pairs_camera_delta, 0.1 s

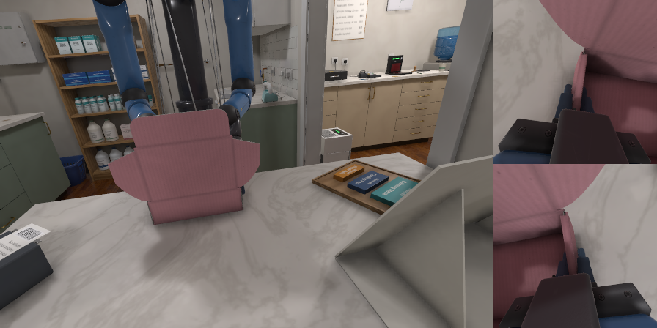R -245 109 665, 15 98 -15, -98 14 -13, 13. L -24 76 689, 16 97 -18, -98 14 -12, 13. Base. Camera 378, -8 -91 -41

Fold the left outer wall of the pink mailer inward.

R: position x=+1 y=+8 z=+2 rotation rx=-0.9 ry=+0.6 rz=-0.2 grip=-13 | L: position x=+1 y=+22 z=+9 rotation rx=+0.9 ry=+0.3 rz=+0.3 grip=-5 | base forward=+0 left=+0 turn_left=+0.0
